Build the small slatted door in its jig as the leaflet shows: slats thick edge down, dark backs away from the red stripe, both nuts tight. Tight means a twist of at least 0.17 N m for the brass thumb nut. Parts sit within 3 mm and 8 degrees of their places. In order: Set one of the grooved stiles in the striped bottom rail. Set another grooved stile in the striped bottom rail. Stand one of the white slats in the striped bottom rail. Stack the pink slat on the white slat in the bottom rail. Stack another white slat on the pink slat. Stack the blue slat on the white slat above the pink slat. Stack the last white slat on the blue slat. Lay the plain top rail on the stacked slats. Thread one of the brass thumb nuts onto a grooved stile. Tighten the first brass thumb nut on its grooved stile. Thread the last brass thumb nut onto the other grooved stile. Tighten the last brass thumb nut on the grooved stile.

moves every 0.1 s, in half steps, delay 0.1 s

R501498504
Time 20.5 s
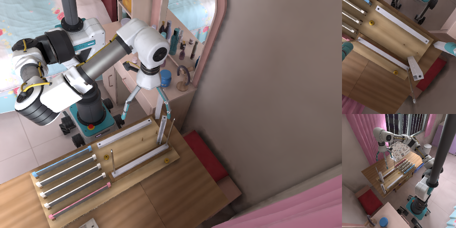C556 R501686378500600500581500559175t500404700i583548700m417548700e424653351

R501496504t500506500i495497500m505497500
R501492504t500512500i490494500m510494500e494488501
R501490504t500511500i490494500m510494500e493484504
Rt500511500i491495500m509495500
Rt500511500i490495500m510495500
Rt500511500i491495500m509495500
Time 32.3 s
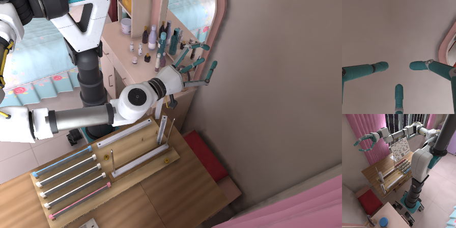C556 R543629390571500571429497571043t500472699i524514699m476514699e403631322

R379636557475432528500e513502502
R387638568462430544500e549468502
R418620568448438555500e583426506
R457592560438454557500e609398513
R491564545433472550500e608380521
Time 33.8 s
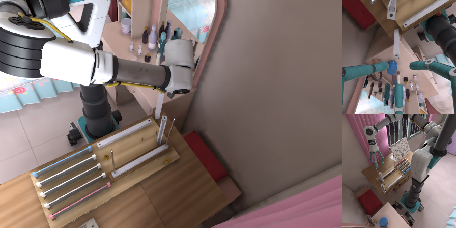C556 R519678400499592538414479547043t500472699i524514699m476514699e440586340

R516498466460512502500
R516496468465510501500
R514494471469510500500
R511494475473508499500
R510492480478508500500
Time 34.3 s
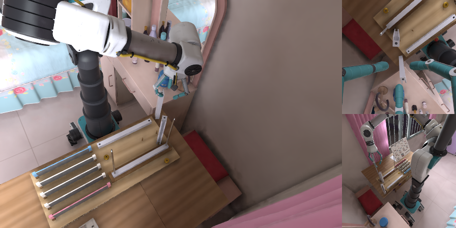C556 R523679391499599512419493558043t500472699i524514699m476514699e446574351

R507494486484506499500
R506494491490504500500
hold
hold
hold
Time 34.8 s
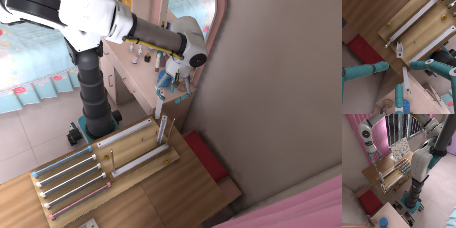C556 R524678386500600501421499562043t500472699i524514699m476514699e448570356

hold
R501518506495500503500
R501540506491500506500
R502576510484500511500
R502602510480500514500e572554532
R502622512477498517500e580588522
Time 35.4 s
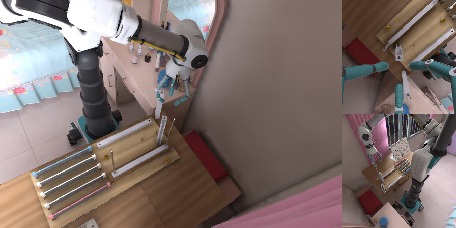C556 R524683386497600497421500562043t500472699i524514699m476514699e452572358

R502624510479500517500e573610510
R502606508484500511500e554610495
R499580504e530590486
R499546504e514558487
R499522504
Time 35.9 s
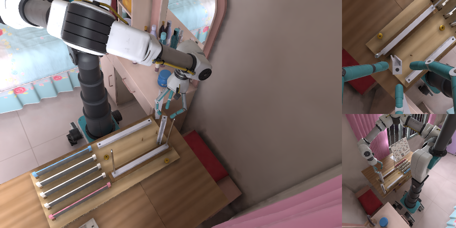C556 R524706386487598484421499562043t500472699i524514699m476514699e465591360

hold
R498500502
hold
hold
hold
hold
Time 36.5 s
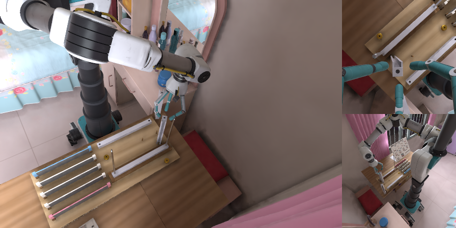C556 R524709387487598484421500562043t500472699i524514699m476514699e466594359

R498498500
hold
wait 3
R501514504e503524493
R501530504e503544487
R501554504e507566484
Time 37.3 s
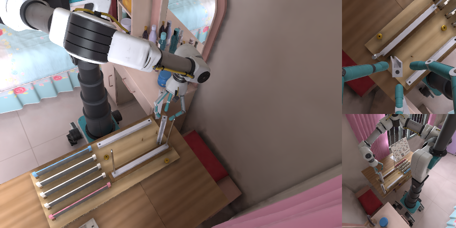C556 R524710386487598483421500562043t500472699i524514699m476514699e466595359

R503570504e507584482
R501582504e510584490
R500588502e506588491
R500590502e505590493
R498588502
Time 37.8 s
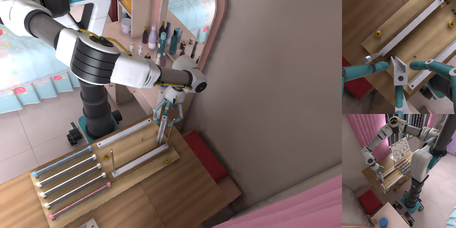C556 R524724386487598484421500562043t500472699i524514699m476514699e467610356

R500574502
R500558502e503554504
R499534504e498538498
hold
hold
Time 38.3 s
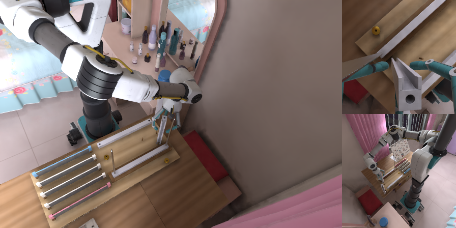C556 R524739387487598484421500562043t500472699i524514699m476514699e468624356

Rt500502500i499499500m501499500
Rt500504500i497498500m503498500
Rt500504500
Rt500504500i497498500m503498500
Rt500504500i497498500m503498500
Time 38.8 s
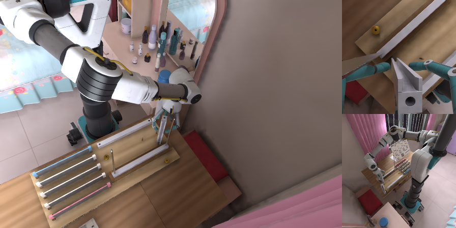C556 R524739387487598484421500562037t500476699i522513699m478513699e468625356

R500498502t500504500i497498500m503498500
Rt500504500i497498500m503498500
Rt500504500i497498500m503498500
Rt500504500i497498500m503498500
Rt500501500i499500500m501500500
Rt500504498i494497498m505497498
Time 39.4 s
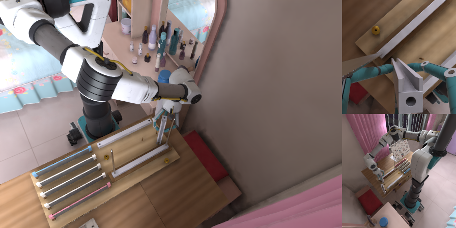C556 R524739387487598484421500562026t500482700i517510699m483510699e468625356

Rt500506498i492495497m508495497
hold
Rt500506499i492494498
hold
Rt500506498m507496498
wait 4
R500492502
R500478502
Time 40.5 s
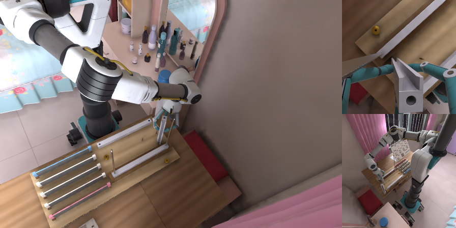C556 R524739387487598484421500562023t500483699i516510699m484509699e468625356

R500454502
R500428502
R500400502500506498500
R500378500500516498500
R502362498502528498500
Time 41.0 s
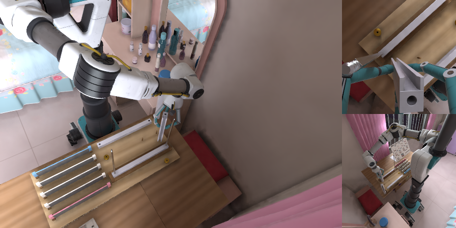C556 R524730386487598484422500562023t500483699i516510699m484509699e467618354

R503354495502538498500
R505352495503544495500i493493497
R505352495503546495500
R503352495503548495500
R503352495502548498500
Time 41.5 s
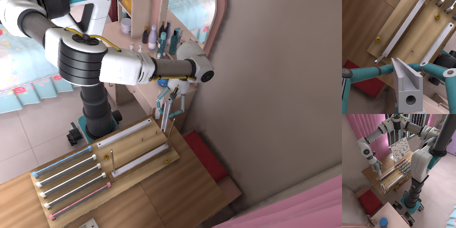C556 R525700385487598488440502580023t500483699i517509699m484509699e461602351

R505352493502548498500
R507352493502548500500
R508358490502548500500
R510368488502544500500e485442515
R516394480502538500500e491454516
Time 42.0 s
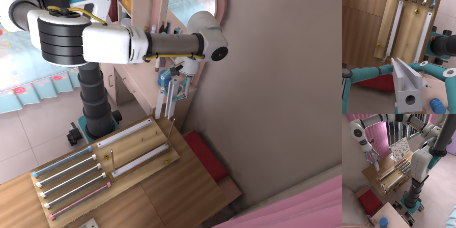C556 R526670384486599495471501596023t500483699i517509699m484509699e455588351

R525424471502532500500
R528466466502524500500
R525506471
R518534480500508500500
R511542492
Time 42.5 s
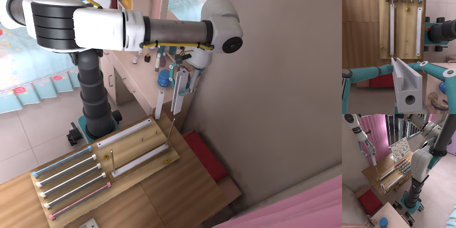C556 R530657378486599499492499600023t500483699i517509699m484509699e455583353

R504536499
hold
hold
hold
hold
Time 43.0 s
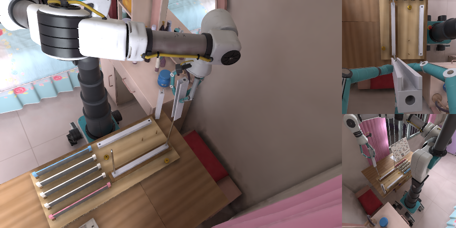C556 R531663376486599500494500600023t500483699i517509699m484509699e456586352

hold
Ri492494497
R501498504
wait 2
R501500504
R496504503
R495506503
R490508502
R490508502
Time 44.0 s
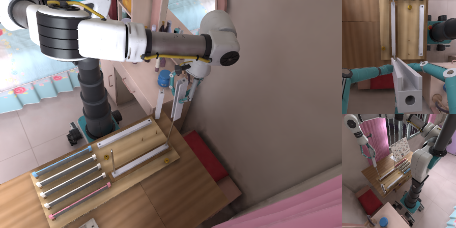C556 R531664376486599499494500600023t500483699i517509699m484509699e456586352

R490508502500502500500
R495508503
R496508503
R501508504i491494497m505496499
R501510504
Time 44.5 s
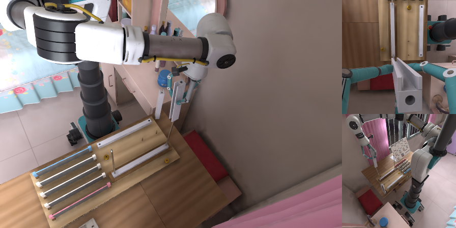C556 R529666376486599500495500600023t500483699i517509699m484509699e454587350

R501510504
R501510504
hold
hold
hold
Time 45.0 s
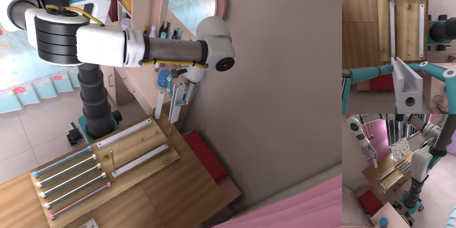C556 R529669376486599500495499600023t500483699i516509699m483509699e455588350

R505508505499498504500
R511520506499496506500
R515536505500496508500t500505499m507496498
R517552505500496508500
R511572504
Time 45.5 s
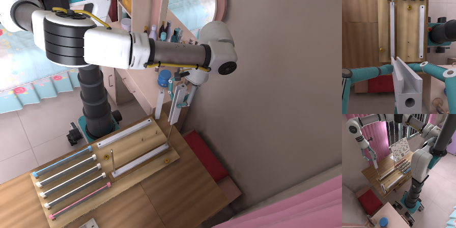C556 R531673376482598499493499600023t500483699i516509699m484509699e458590352

R505590503
R500602502
R500606502
R501608504
R501608504
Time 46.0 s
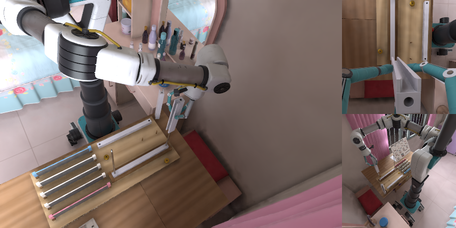C556 R532692376480598499492499600023t500483699i516509699m484509699e462601352

R501608504i493494497m506497498
R500610502
R501610504
R499608504
R501598504
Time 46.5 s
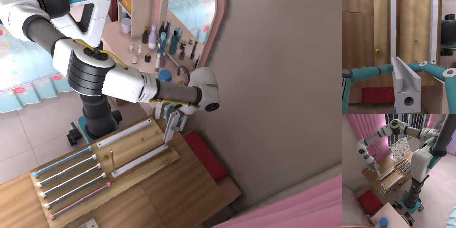C556 R532716376480598499492499600023t500482699i516509699m484509699e465614352

R500584502
R500562502
R498540502500500500500t500505499i494495498m504498499
R498520502t500502499i498498499m501499499
Rt500499500i501500500m499500500
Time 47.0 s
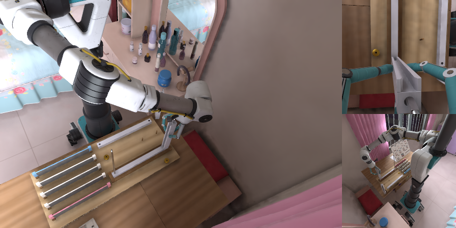C556 R532730376480598499492499600024t500482699i517509699m484509699e466625354

Ri501501500m499501500
R500500502t500498500i501501500m498501500
Rt500497500i502501500m498501500
Rt500494500i505502500m495503500
Rt500494500i505503500
Ri503502500
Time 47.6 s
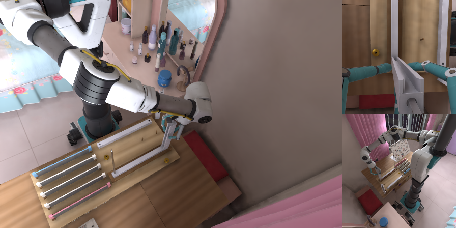C556 R532731376480598499492499600032t500478699i520511699m480511699e467625354

Rm499501500
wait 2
R501480504t500498500i501501500m498501500
R501456504
R500422502
R498394502
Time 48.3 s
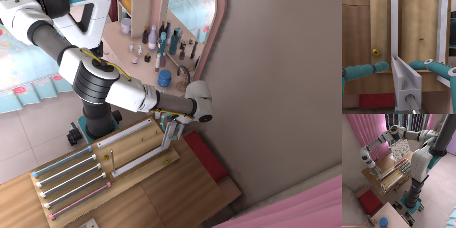C556 R532729376480598499492499600042t500472699i524514699m476514699e466624354

R498372502
R499362504
R499368506
R498384511500496500500
R497418523504480499500e493450504
